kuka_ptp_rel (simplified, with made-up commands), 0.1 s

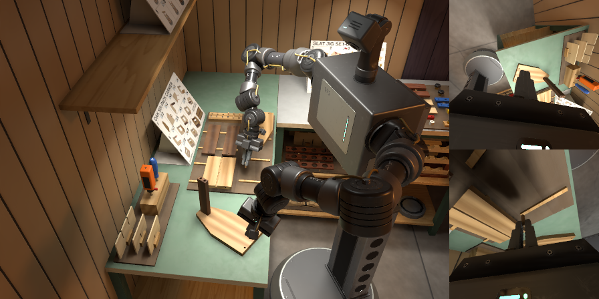R joints 48 69 -90 132 -40 -37 -96, 337 -303 96, 27 26 -93, -70 72 0, 6. L joints 117 41 -122 122 -52 1 30, 499 223 310, 20 -23 -95, 63 -72 31, 0. Torso joints 908. Base. Camera 745 920 1264, -19 -74 -65, -96 27 -3

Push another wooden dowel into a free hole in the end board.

R: PTP_REL {A1 1.30, A2 -4.20, A3 -0.10, A4 -0.48, A5 -3.21, A6 -0.47, A7 1.75}
R: GRIP(0.0)
